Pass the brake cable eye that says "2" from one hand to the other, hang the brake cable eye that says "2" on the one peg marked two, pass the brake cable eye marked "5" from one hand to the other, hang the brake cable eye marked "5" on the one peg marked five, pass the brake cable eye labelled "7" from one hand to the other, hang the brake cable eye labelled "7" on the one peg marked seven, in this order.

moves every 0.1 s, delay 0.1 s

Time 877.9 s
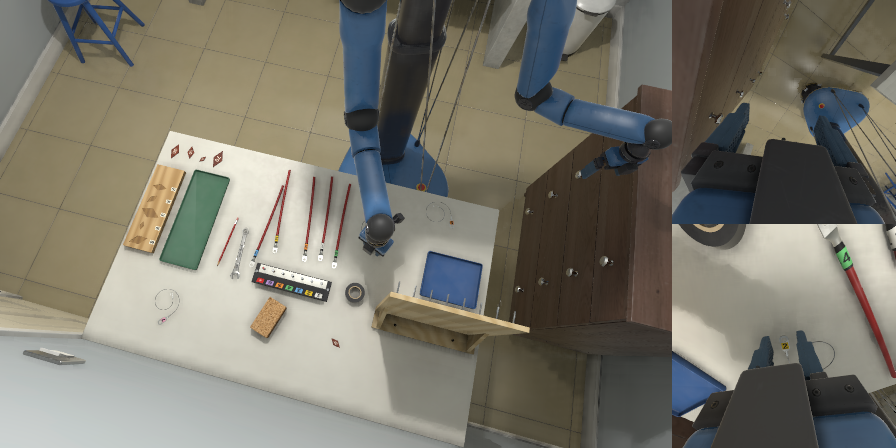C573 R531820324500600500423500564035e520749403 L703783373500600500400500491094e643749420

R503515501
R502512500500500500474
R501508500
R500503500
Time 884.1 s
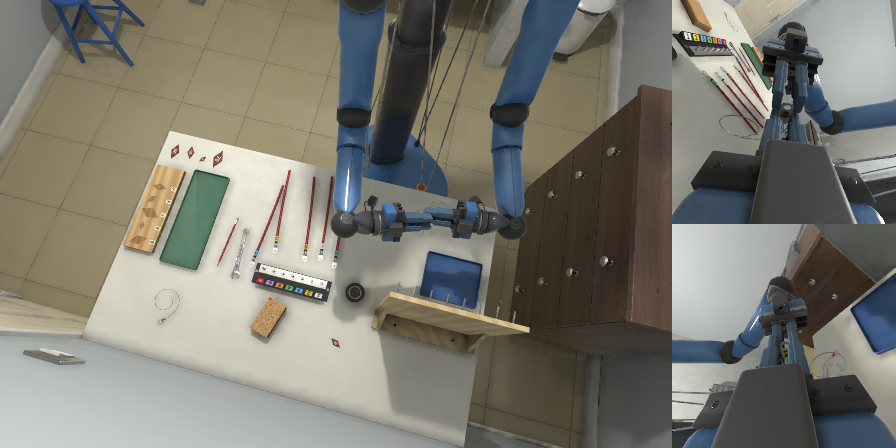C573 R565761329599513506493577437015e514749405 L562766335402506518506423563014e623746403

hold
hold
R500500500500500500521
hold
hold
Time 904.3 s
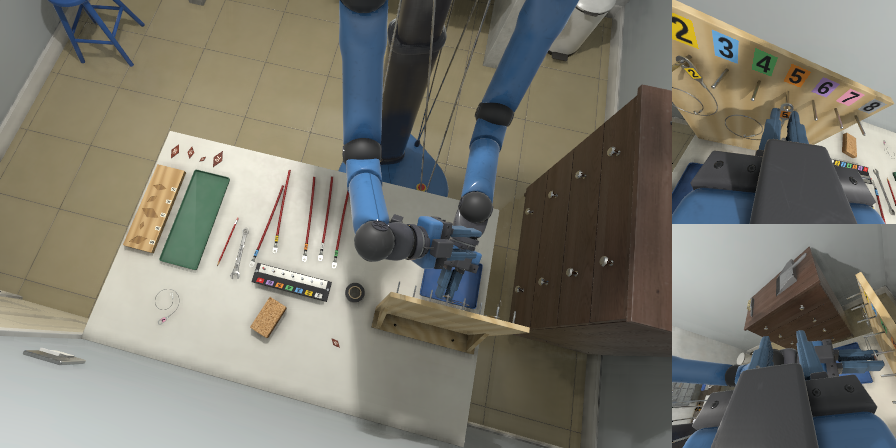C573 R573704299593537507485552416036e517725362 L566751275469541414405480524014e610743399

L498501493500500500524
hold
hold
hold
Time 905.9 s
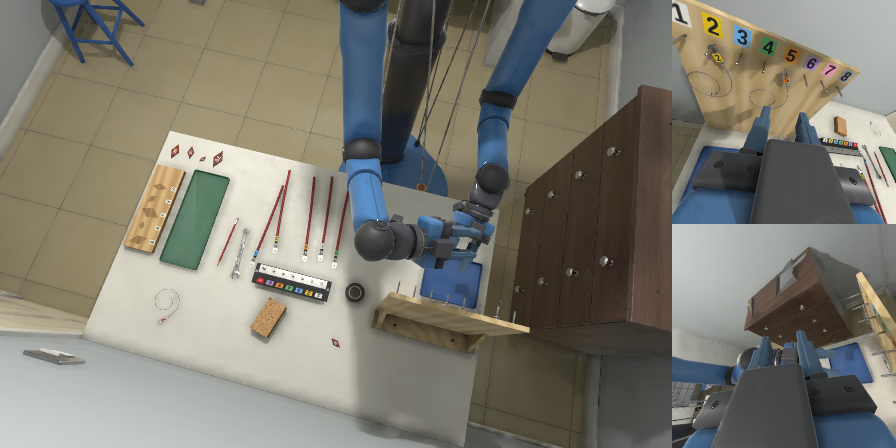C573 R573704299593537507485552416036e517725362 L574744296457538418410481539038e619750417

L511470508496514500500
L509476507497511501500
L506485508498508501500
L503492506
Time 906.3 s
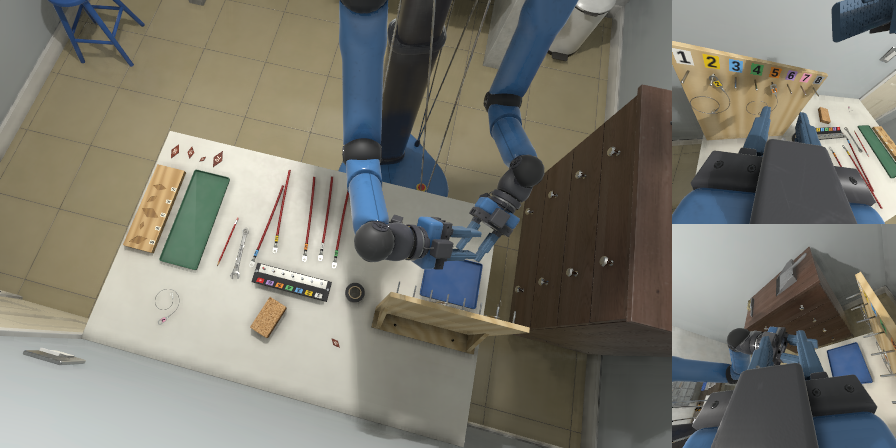C573 R573704298593537507485552416036e517726362 L579732300442534426419483556038e621749414

hold
hold
hold
hold
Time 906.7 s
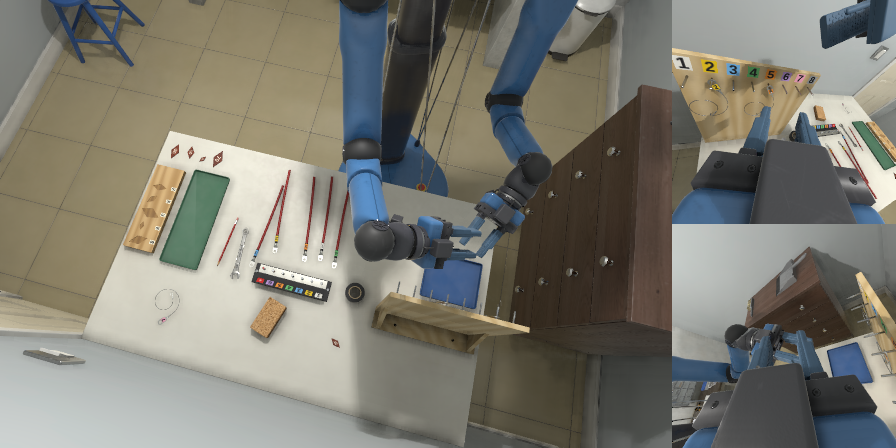C573 R573704299593537507485552416036e517726362 L579731301440533427420483558038e622749414

B499498502
B496493506
B494488511
B492484515
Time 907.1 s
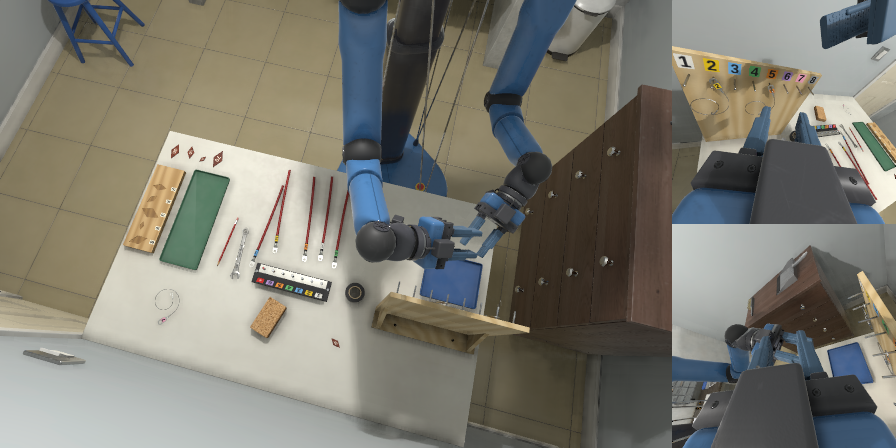C573 R573704299592537508487552416036e516726362 L580731302442533426419483556038e619749416

B489479518
B487475522
B485471526
B484467530
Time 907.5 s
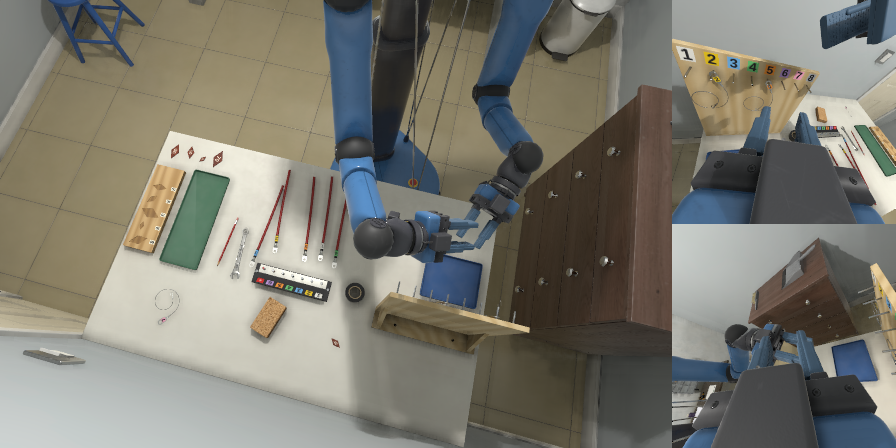C573 R571704305592537515492552415036e511725363 L578731308447533422415483551038e610749424

B482463533
B481461535
B479458537
B478456540
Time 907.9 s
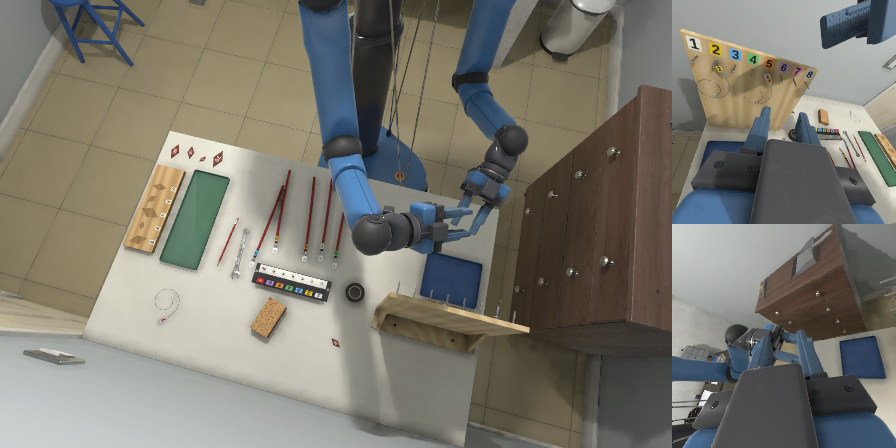C573 R569704313590537524502552415036e503725364 L575731316455533417411483541038e595749436

B478454542
B478453542
B477452542
B476452543
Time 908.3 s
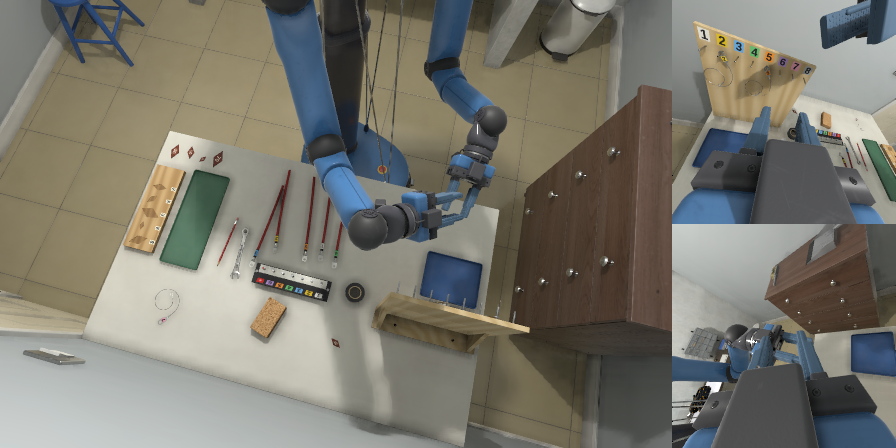C573 R565704322586537536513552416036e493725364 L571731326467533412406483529038e575749447

B477453543
B477454542
B478454541
B479456539
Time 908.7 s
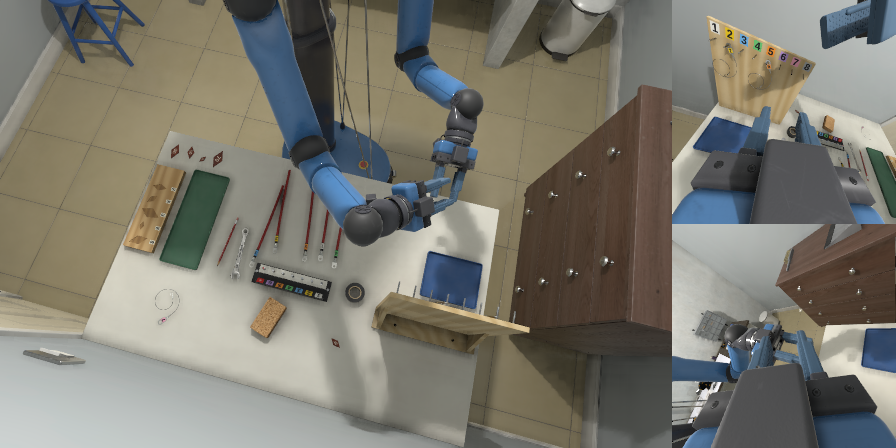C573 R560704330580537547524552418036e483725363 L565731336478533408403483517038e553749455

B480459537
B480461535
B482464532
B484468529
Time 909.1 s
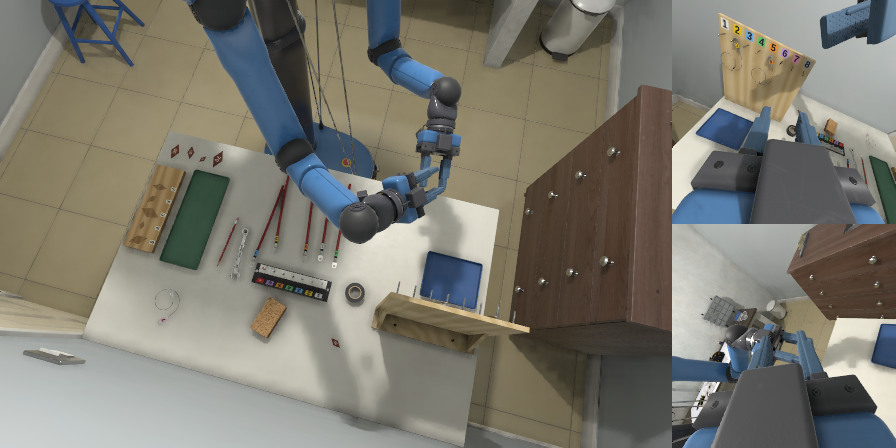C573 R555704336575537555533552421036e474726360 L559731342489533406402483506038e535750460

B486472526
L502500500500501500500 B487475522
B490480518
L501500500500500500500 B492485514
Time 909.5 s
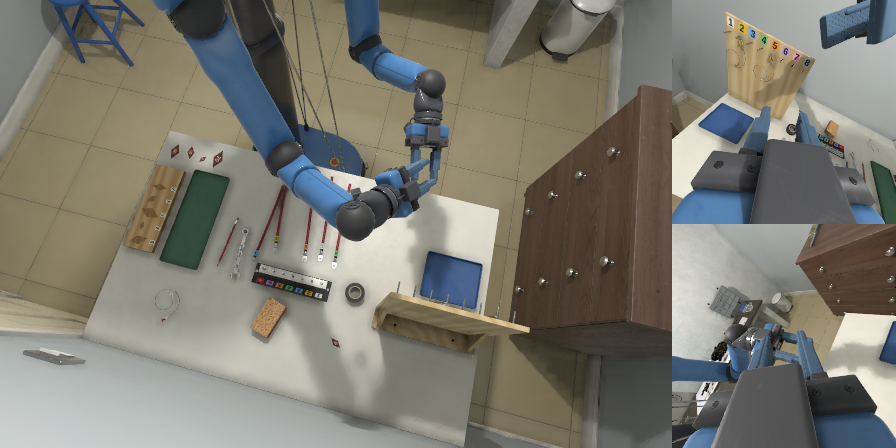C573 R551704340571537560538552424036e469726358 L555731346495533406401483500038e523749462

B494489510
B496493506
hold
hold
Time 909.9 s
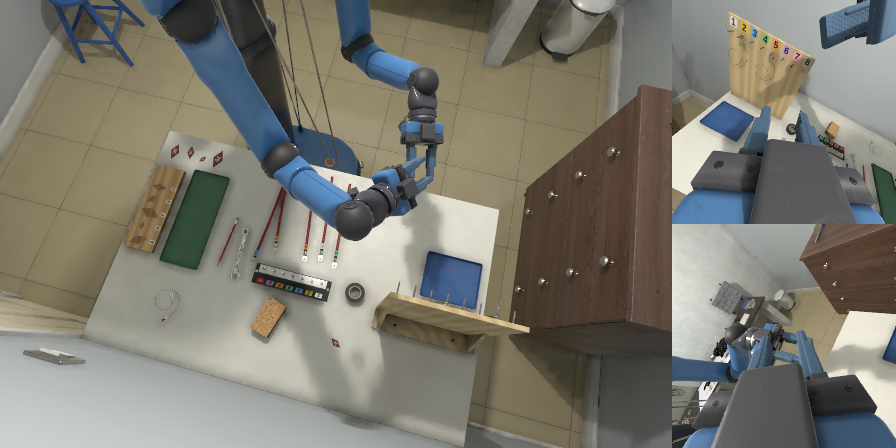C573 R550704341570537562540552424036e468726358 L554731347497533406401484498038e519749463

hold
R501501500 L501501500
R499504500e500504500 L499504500e500504500
R498509500e500510500 L499509500e500511500
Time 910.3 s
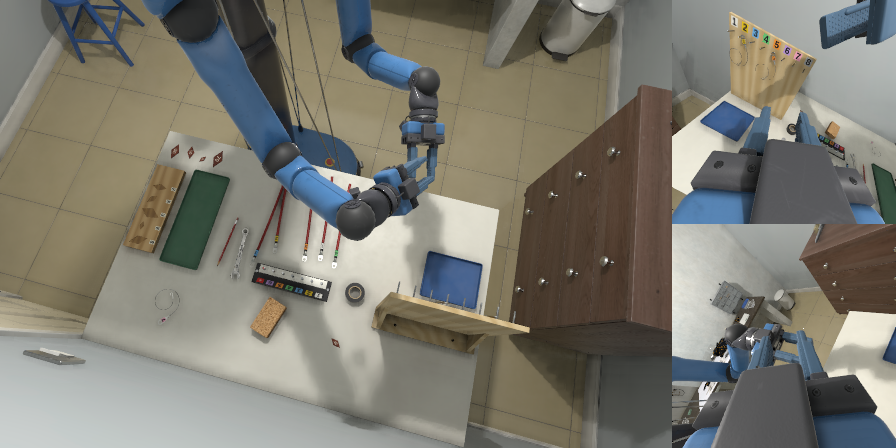C573 R551705341569537562539552424036e468726358 L554732347497533406401483498038e519750463

R499515500e500516500 L499515500e500517500
R500520500e500520500 L500520500e500520500
R501525500e499522501 L501525500e499521502
R501524500e499522501 L501524500e499521502
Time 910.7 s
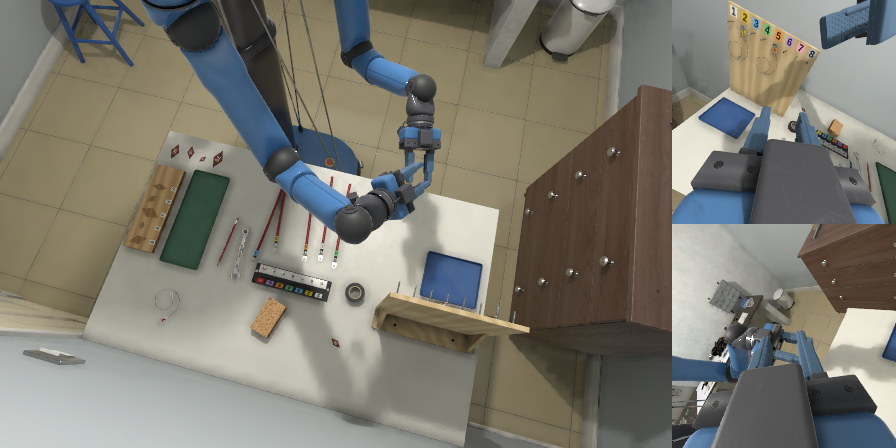C573 R550714341570537562539552424036e468735358 L554741347497533406401483498038e519758463

R500522500e500521501 L500522501e499521501
R499520501e500521500 L499521501e500521501
R499520501e500521500 L499520500e500521500
R500520500e500520500 L499520500e500521500
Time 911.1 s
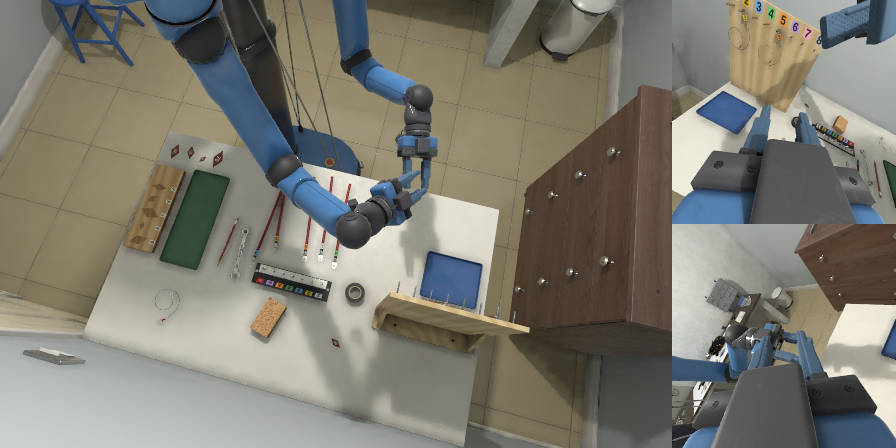C573 R550723341570537562539552424036e467744358 L554751347497533406401483498038e518768463

R500520500e500520500 L500520500e500520500
R500519500e500520500 L500519500e500520500
R500519500e500520500 L500519500e500520500
R500519500e500520500 L500519500e500520500
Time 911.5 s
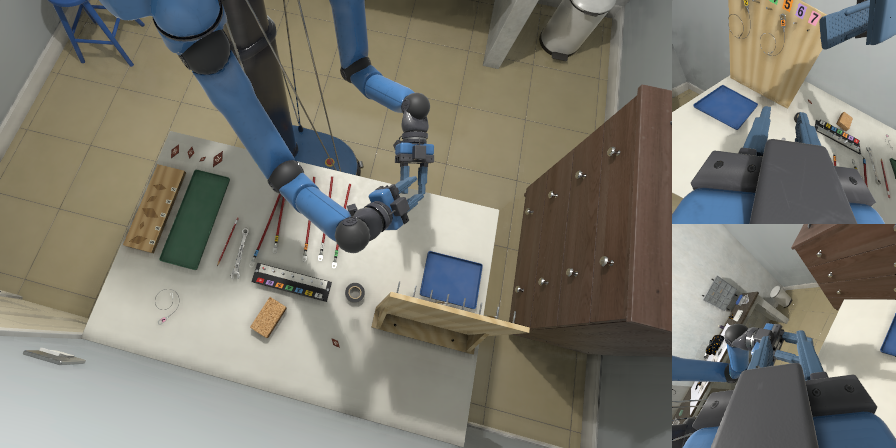C573 R550732341570537562539552424036e467753358 L554760347497533406401483498038e518777463

R500520500e500520500 L500520500e500520500
R500519500e500520500 L500519501e500520500
R500519501e500520500 L500520501e500520500
R500519501e500520500 L500519500e500520500
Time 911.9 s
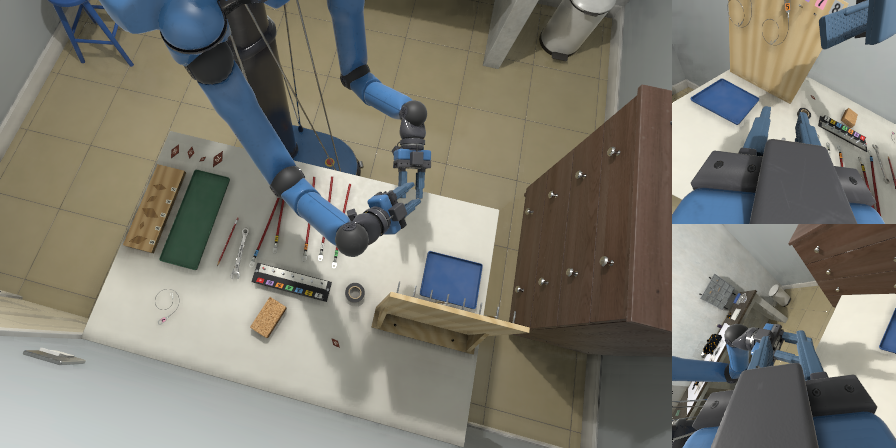C573 R550741341570537562539552424036e468762358 L554769348497533406401483498038e518786463

R500519500e500520500 L499519500e500520500
R499516500e501519499 L499516500e501520499
R499511500e501516498 L500511500e502517498
R500505500 L500505500e501509498
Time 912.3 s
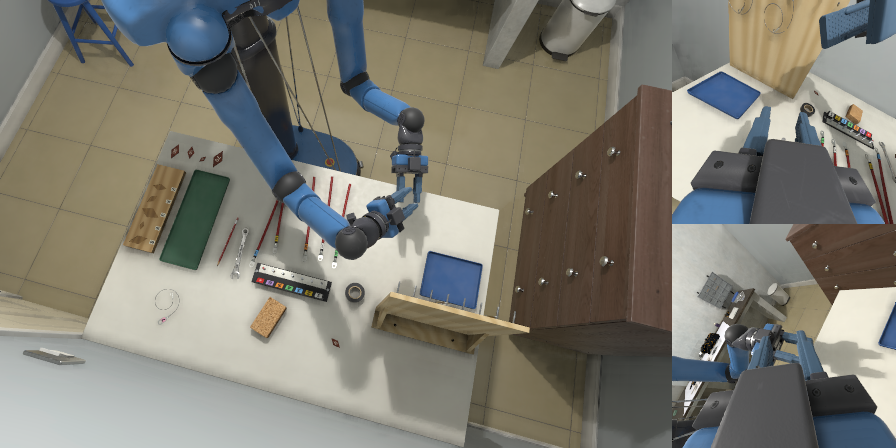C573 R550748341570537562539552424036e468770358 L554776347497533406401483498038e519794463

hold
hold
hold
hold
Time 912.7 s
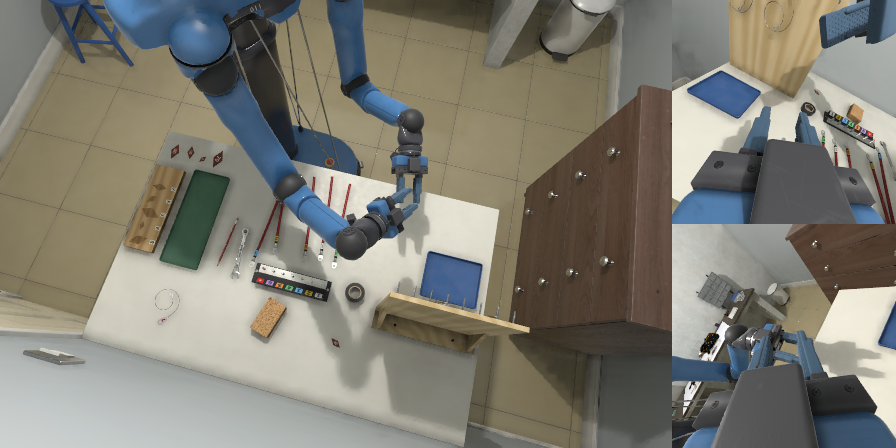C573 R550749341570537562539552424036e468770358 L554776347497533406401483498038e519794463

R493505494501503501500
R485509487503507503500
R474514480505511504500
R466518475505514505500
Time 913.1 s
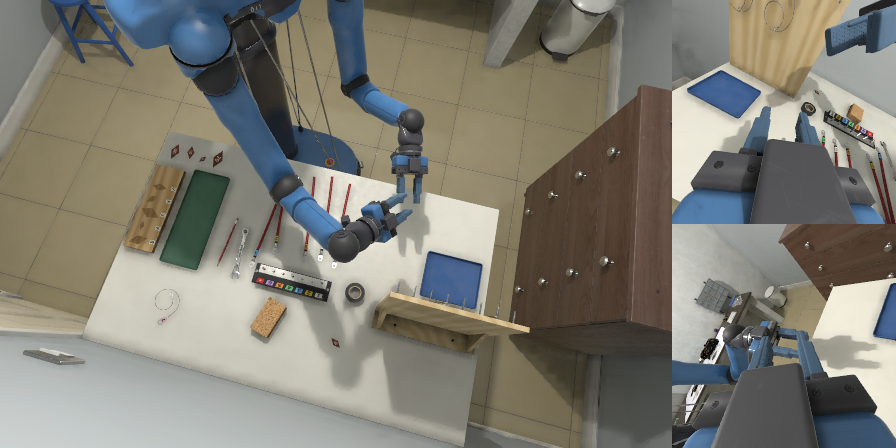C573 R544752336574537556530557423036e462774358 L554776347497533406401483498038e519794463

R463519472506515506500
R462519472506516506500
R462519472505516506500
R461518472505516507500
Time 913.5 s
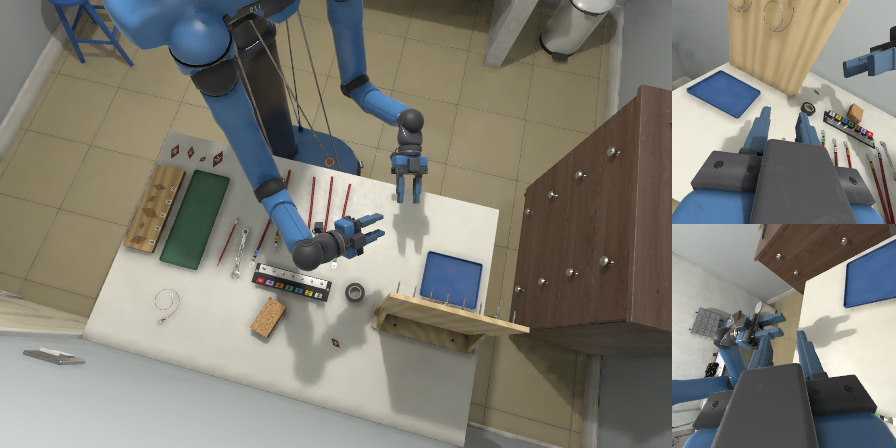C573 R527761324583540540505565424036e450781361 L554776347497533406401483498038e519794463

R461517473505516507500
R461517474505517507500
R461516474505517507500
R460515473505516507500
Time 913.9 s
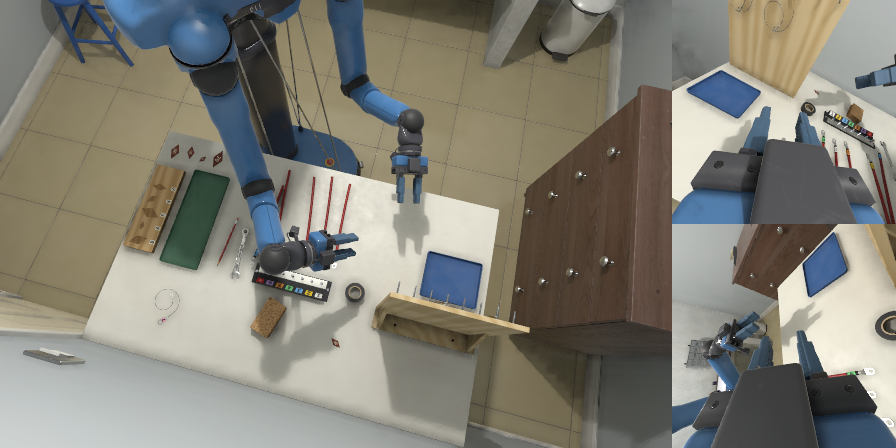C573 R509768312586546522479570432036e440785364 L554776347497533406401483498038e519794463

R460516473504516507500
R460516473504516507500
R460515474505516508500
R459514474505516508500
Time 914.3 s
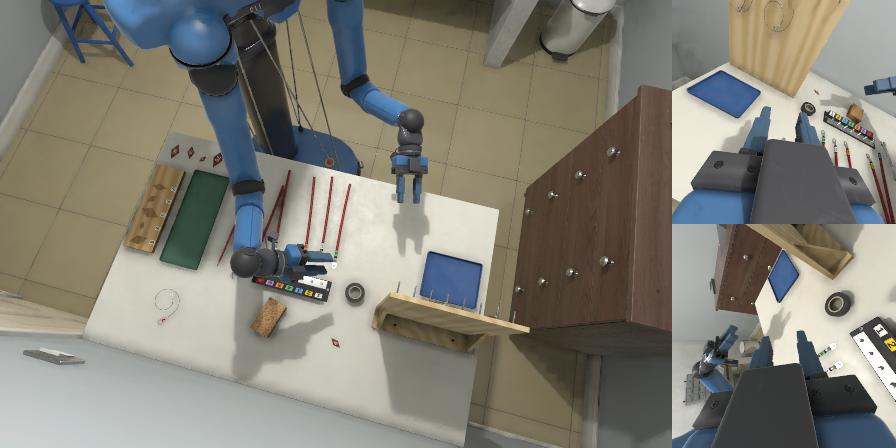C573 R491775300584555504456571445036e433786365 L554776347497533406401483498038e519794463

R458514474505516508500
R457514475505516508500
R456514475505516508500
R455514475505516508500
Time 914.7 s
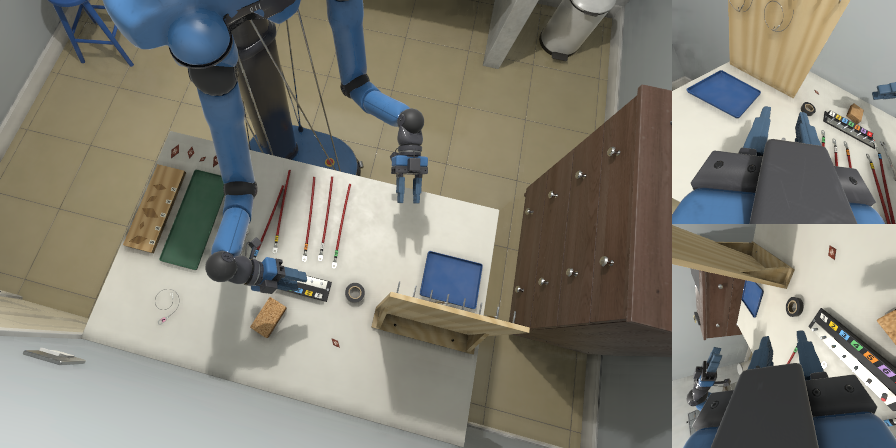C573 R471782289576564489437569464036e428785364 L554776347497533406401483498038e519794463

R454513476506516508500
R454513477506516508500
R453513478506516508500
R452513480506516508500
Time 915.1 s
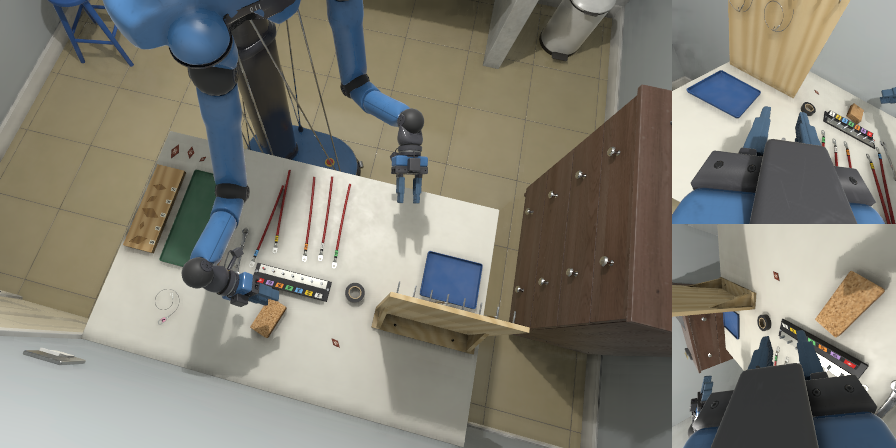C573 R450788279564574479423563488036e422783360 L554776347497533406401483498038e519794463

R452512481507515508500
R452512482507515508500
R451511483507516508500
R450511485507516508500
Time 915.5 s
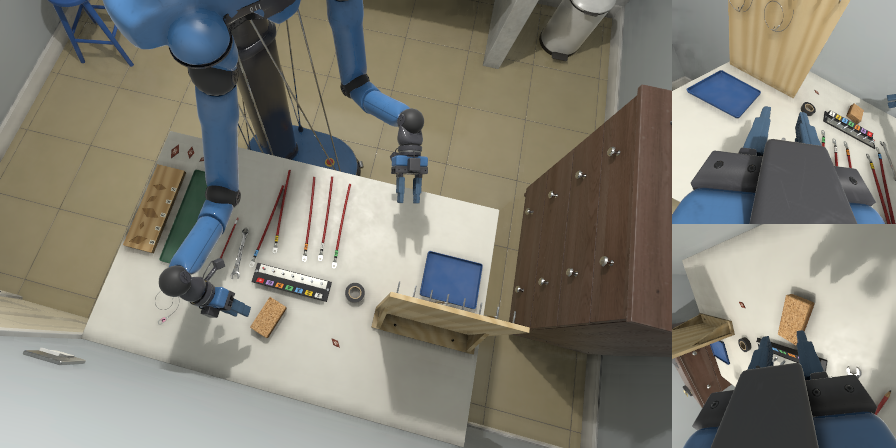C573 R429793271549583474417554514036e416780356 L554776347497533406401483498038e519794463

R450511486508515508500
R450511488508515508500
R450510490508515508500
R451510491508515508500
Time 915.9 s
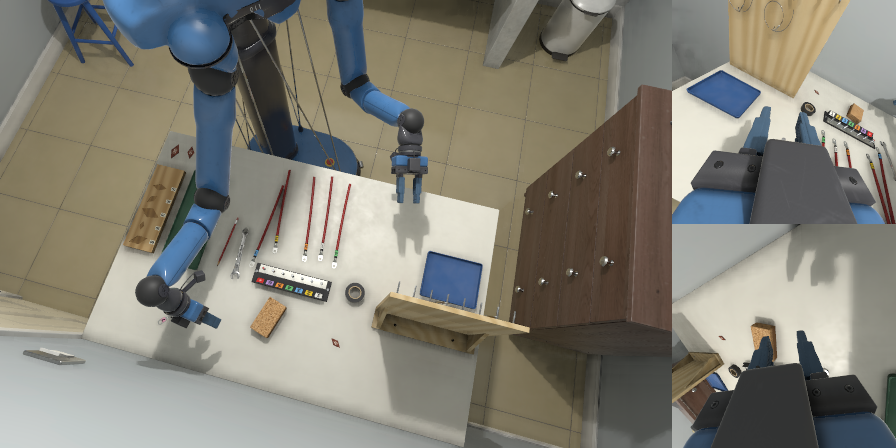C573 R406798266534591476418541539036e409774351 L554776347497533406401483498038e519794463

R451509493508514508500
R451509495509514508500
R452508498509514508500
R453508500509514508500
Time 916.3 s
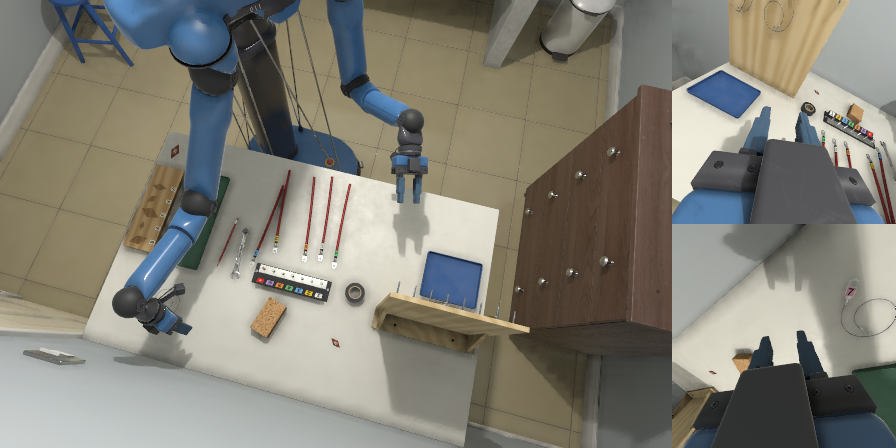C573 R384802264519597483425525561036e403767345 L554776347497533406401483498038e519794463

R453508502510514509500
R455510504510513509500
R460518506509511508500
R467527506507510507500
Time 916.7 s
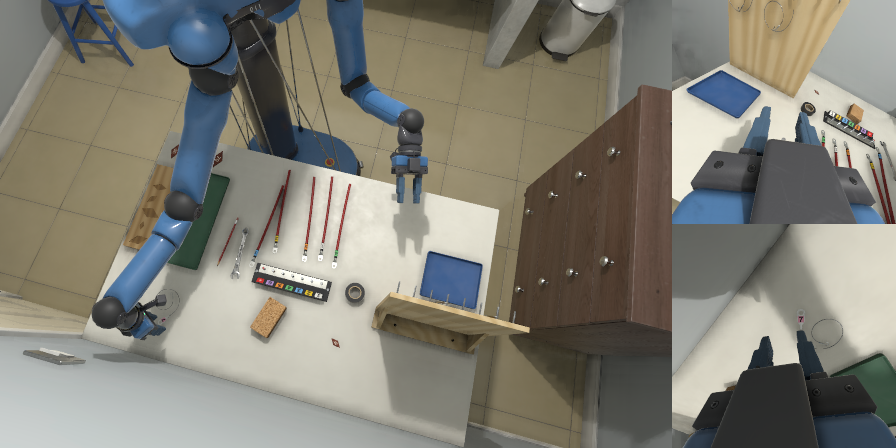C573 R365808266505600496437506577036e396757340 L554776347497533406401483498038e519794463

R480528504504506505500
R493523502
R500513500500500501500
hold
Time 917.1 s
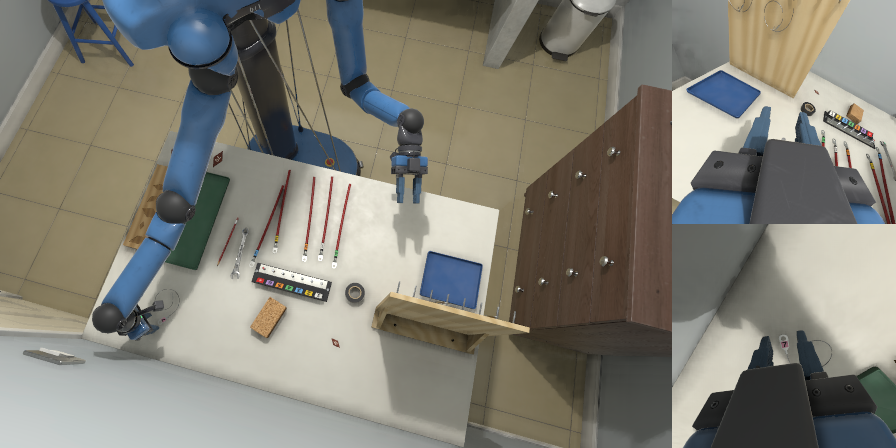C573 R359818267500600500441500581036e394754339 L554776347497533406401483498038e519794463

hold
R500500500
hold
hold
R503508501
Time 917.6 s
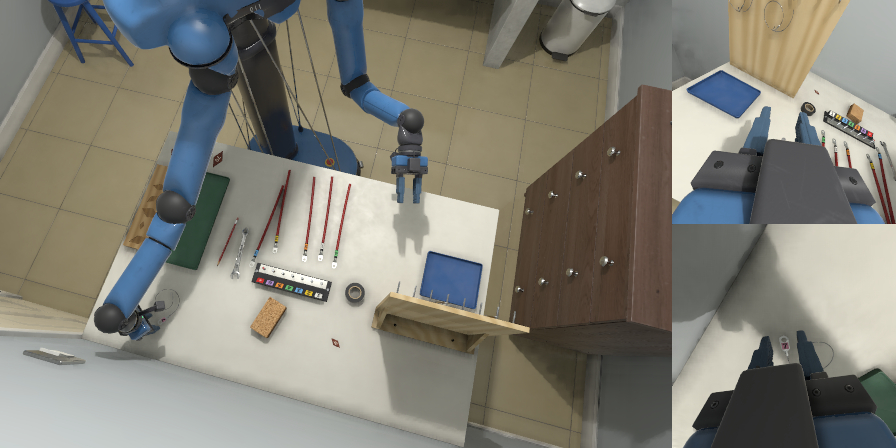C573 R359818267500600500441500580036e394754339 L554776347497533406401483498038e519794463

R505516501
R504518501
R502514500500500500473
R501508500
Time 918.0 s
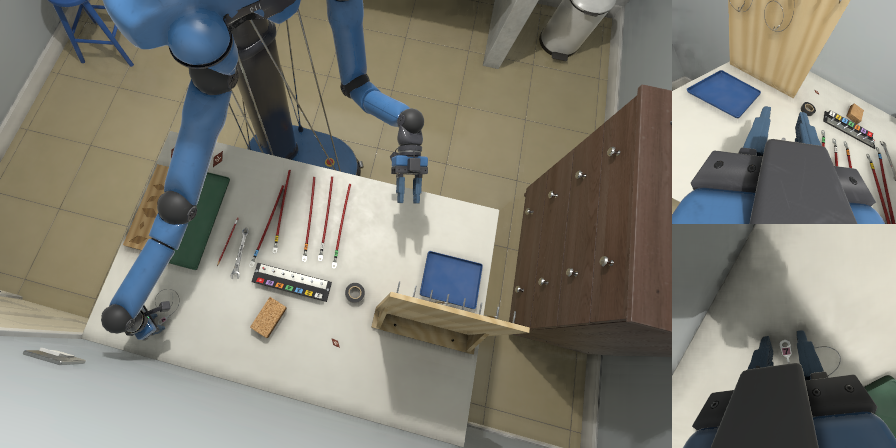C573 R361825267500600500441500580036e395754339 L554776347497533406401483498038e519794463

R500502500
hold
R500502500
hold
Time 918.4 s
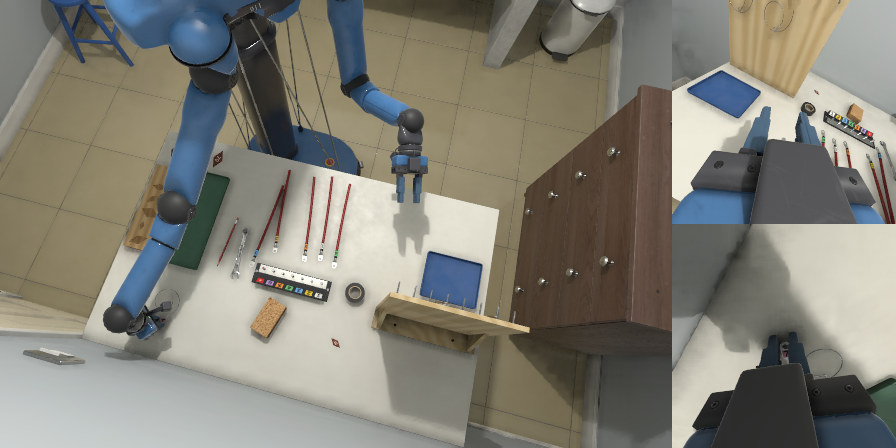C573 R361825267500600500441500580015e395754339 L554776348497533406401483498038e519794463

hold
R500502500500501500494
hold
R500502500500500500500
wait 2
R500492500 L499499499500501500490
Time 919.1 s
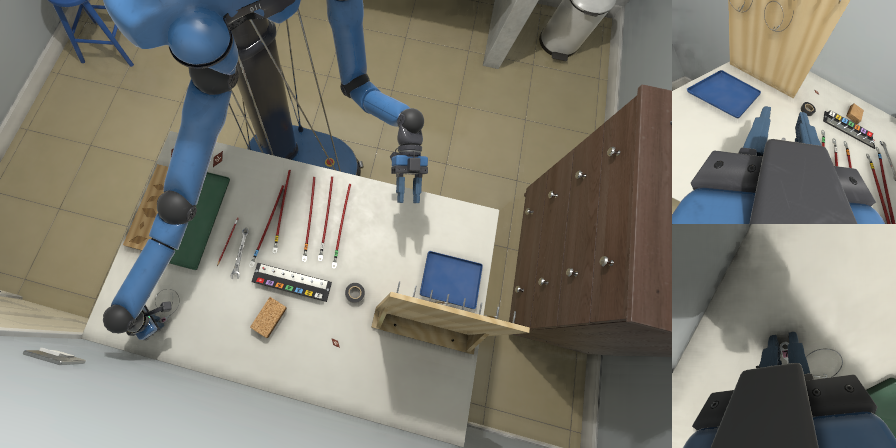C573 R361825267500600500441500581015e395754339 L554776348497533406401483498038e519794463

R502481499 L498499498501502501500
R508467498497498497500 L497498497501503501500
R516459497494496494500 L495497496501504501500
R524465497492494491500 L494497495501505501500
